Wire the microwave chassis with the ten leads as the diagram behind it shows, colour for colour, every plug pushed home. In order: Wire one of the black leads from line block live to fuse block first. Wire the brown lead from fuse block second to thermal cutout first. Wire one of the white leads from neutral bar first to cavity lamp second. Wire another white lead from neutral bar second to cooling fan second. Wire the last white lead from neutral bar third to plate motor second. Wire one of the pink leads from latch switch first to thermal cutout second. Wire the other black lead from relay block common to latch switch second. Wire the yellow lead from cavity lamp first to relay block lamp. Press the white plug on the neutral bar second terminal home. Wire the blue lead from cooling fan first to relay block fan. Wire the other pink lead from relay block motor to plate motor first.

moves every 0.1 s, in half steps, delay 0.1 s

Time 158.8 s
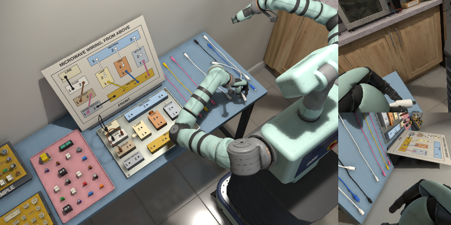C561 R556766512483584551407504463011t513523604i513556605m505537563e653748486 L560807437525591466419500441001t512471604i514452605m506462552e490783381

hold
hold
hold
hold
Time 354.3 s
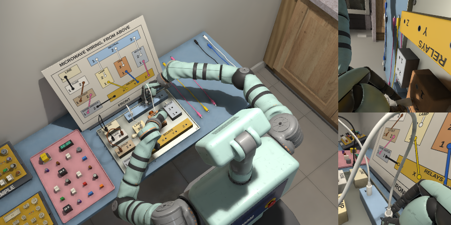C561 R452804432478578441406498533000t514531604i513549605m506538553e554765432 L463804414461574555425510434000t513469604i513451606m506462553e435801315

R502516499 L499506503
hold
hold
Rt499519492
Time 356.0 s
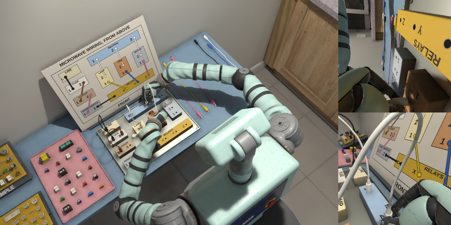C561 R452805432478578441406498533000t515531604i513549605m506538553e554765432 L463806415461574555426509434000t511466603i513453605m506462552e437802314

Rt497519492
hold
Lt505483492i504522489
L504504495t505490496i503515493m500500502
L504502495t504502500i501502498m499501505
Lt503511502i499492500m499501506
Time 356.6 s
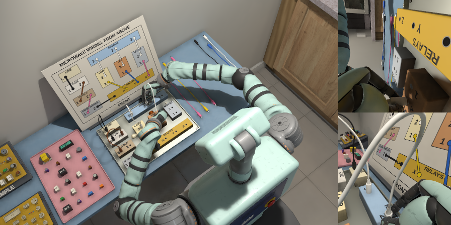C561 R452805432478578441406498533000t515531604i513549605m506538553e554765432 L463806415461574555426510434000t510465602i514453605m506462552e437802314

L502500496t503512502i498491500m499501509
Lt503511502i498492501m500501508
Lt501505501i499496501m500501504
Lt500501500i500499500m500500502
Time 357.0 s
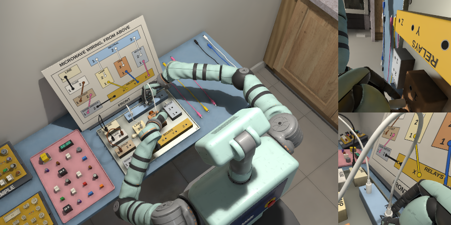C561 R452805432478578441406498533000t514531604i513549605m506538553e554765432 L463807414461574554425509434009t513476604i513444605m505463561e437802314

Li500501500
hold
Li500501500
Rt496518492
L500500500
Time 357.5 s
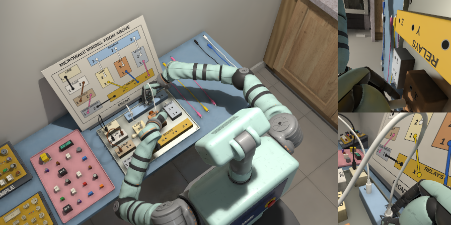C561 R452805432478578441406498533000t514531604i513549605m506538553e554765432 L463807414461574554425509434011t513477604i513444606m505464563e437802314

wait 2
Lm500500499
hold
L502494499
L503490498
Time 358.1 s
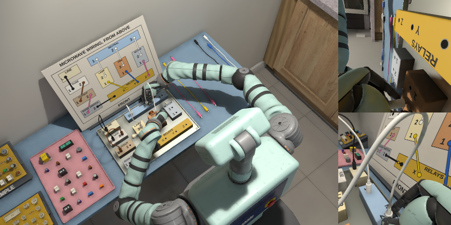C561 R452805432478578441406498533000t514531604i513549605m506538553e554765432 L463807415461574554425509434011t513477604i513444606m505463562e437802314

L503486498
L504484500
L503488501
hold
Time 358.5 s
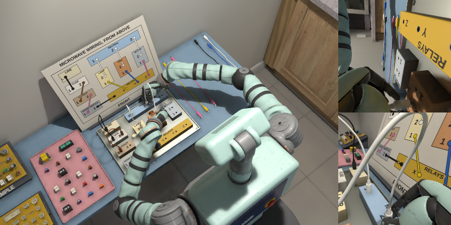C561 R452805432478578441406498533000t514531604i513549605m506538553e554765432 L463804414461574554425509434011t513477604i513444606m505463562e436801315

hold
hold
L500498496
hold
Rt496518492i504480490
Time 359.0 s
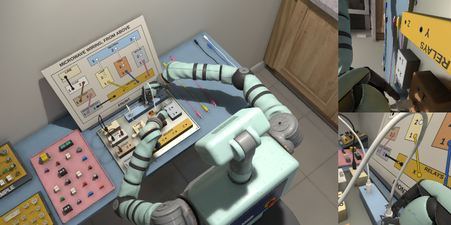C561 R452805432478578441406498533000t514531604i513549605m506538553e554765432 L463804414461574554425509434011t513477604i513444606m505463562e436801315

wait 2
Lt500495500i500506500
hold
Li501506500
Lt500496500i501507500
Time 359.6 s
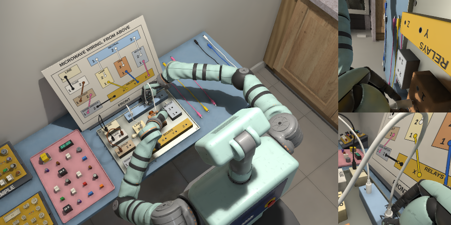C561 R451805432478578441406498533000t513530604i513549604m506538553e554765432 L463804414461574554425509434004t513473604i513449606m505464562e436801315

R503506498 Lt500496500i501506500
Lt500499500i500503499
Lt501495498i501507497
Lt501491497i502510496m500500497
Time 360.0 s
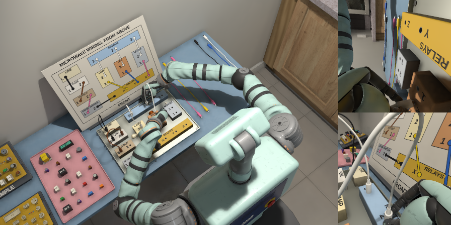C561 R451806432478578441406498533000t511531603i514548604m506538553e554765432 L463804414461574554425509434002t513473605i513451606m505464562e436801315

Lt501489496i502511495
hold
Lt501489497i502511496m500500497
Rt500518493i503481491
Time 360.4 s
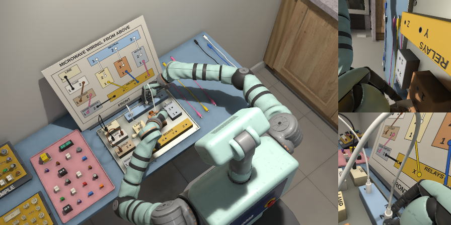C561 R451806432478578441406498533000t511531603i514548604m506538553e554765432 L463804414461574554425509434001t513472604i514452605m505463559e436801315

Lm500500497
hold
Lm500500498
Rt507515494i500483492 L501498497t501491497i501511496m500500498
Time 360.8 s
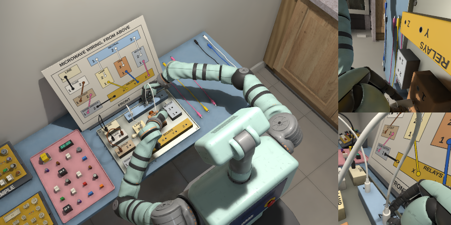C561 R452806433478578441406498534000t506536602i517547604m506538553e554765432 L463804414461574554425509434001t513471604i515452606m505463556e436801315

Lt500496499i500505499m500500499
Lt500501500i500499500m500500501
Lt500501500
Lt500502500i500499500
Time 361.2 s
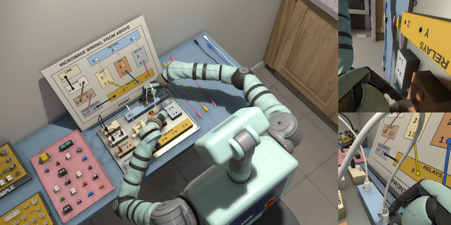C561 R452806433478578441406498534000t508543599i516545603m506538553e554765432 L463804414461574554425509434002t513472604i515451606m505463555e436801315

Ri501485493 Lt500502500i500498500
Lt500503500i500497500
Lt500501500
Li499497500m500500502
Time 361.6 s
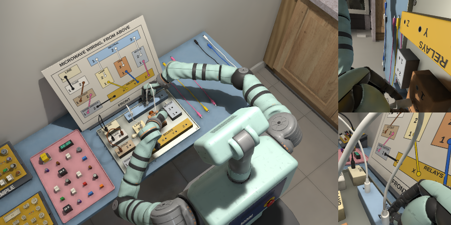C561 R451806433478578441406498534000t509544599i516544603m506538553e554765432 L463804414461574554425509434006t513475604i515448606m505463556e436801315

Lm500500504
Li498499499m500500505
Lm500500504
Lm500500502
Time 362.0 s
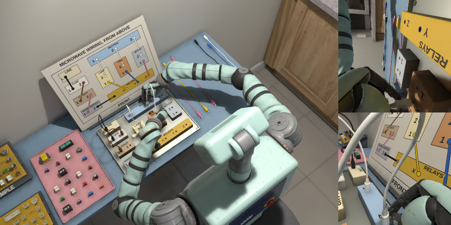C561 R451806433478578441406498534000t509544599i515544603m506538553e554765432 L463804414461574554425509434007t513475604i513446605m505464560e436801315

L502496496m500500501
Lm500500501
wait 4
L505496497
hold
hold
hold
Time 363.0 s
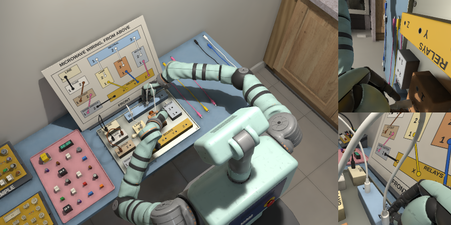C561 R451806433478578441406498534000t509544599i515544603m506538553e554765432 L463804414461574554425509434007t513475604i513446605m505464562e436801315

L502494496
hold
hold
L503496498
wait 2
Lt500497500i500502500
Lt500495500i500504500
hold
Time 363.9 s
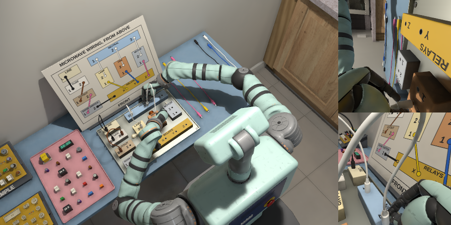C561 R451806433478578441406498534000t509544599i515544603m506538553e554765432 L464804414461574554425509434006t513474604i513446605m505464562e436801315

Lt500495500i500504500
Lt500499500i500501500
Lt501496498i501504498m500500499
Lt501492497i502508497m500500497
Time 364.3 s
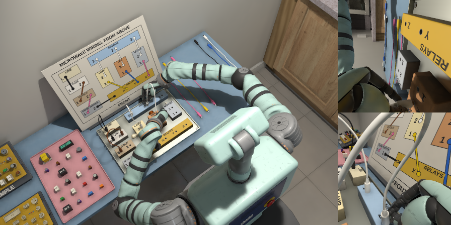C561 R451806433478578441406498534000t509544599i515544603m506538553e554765432 L464804414461574554425509434002t513471605i513449606m505464562e436801315

Lt501489496i502510496
Li501509497m500500497
Lm500500497
hold
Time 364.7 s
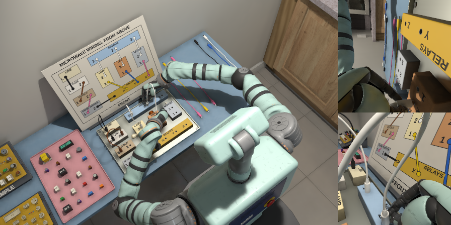C561 R451806433478578441406498534000t509544599i516544603m506538553e554765432 L464804414461574554425509434000t513470604i513450605m505463558e436801315

Lm500500497
hold
Lt501488496i502511496m500500497
L501498497t502482493i503518493
L501500497t502480492i503519492
L501502497i504519492m500499498
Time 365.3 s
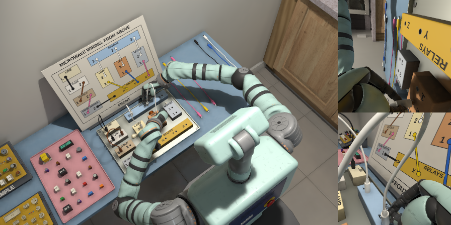C561 R451806433478578441406498534000t509544599i515544603m506538553e554765432 L463804414461574554425509434000t513469604i513450605m505463554e436801315

L499504498i502520491
L496504498t504482492
L496504498t506481492
hold
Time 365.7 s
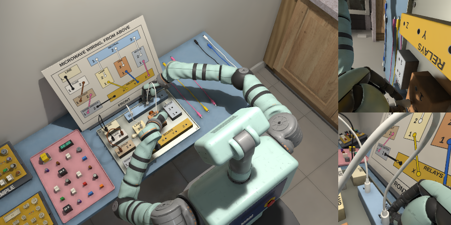C561 R451806433478578441406498534000t509544599i515545603m506538553e554765432 L463804413461574555425510434000t511468603i516450605m505462553e436801314

hold
hold
hold
L498502501t506484494i499518492
L499500503t506486495i499517493
